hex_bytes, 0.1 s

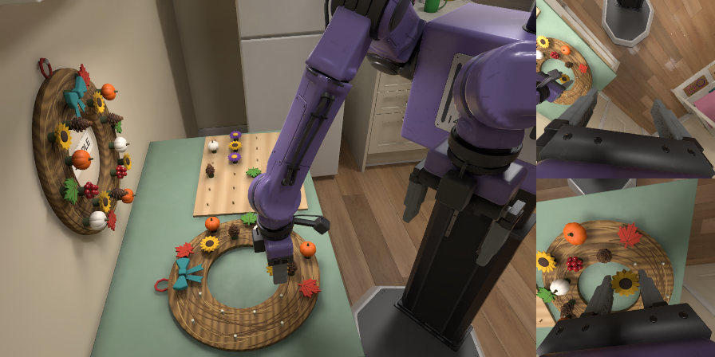R -8 635 462, 0 100 0, 16 0 -99, 44. L 225 377 326, 0 100 0, 67 0 -74, 94. Base. Camera 738, -3 64 77, 100 5 0

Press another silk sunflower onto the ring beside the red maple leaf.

7FA81880280A8027FAA22800800800800800800000800800800
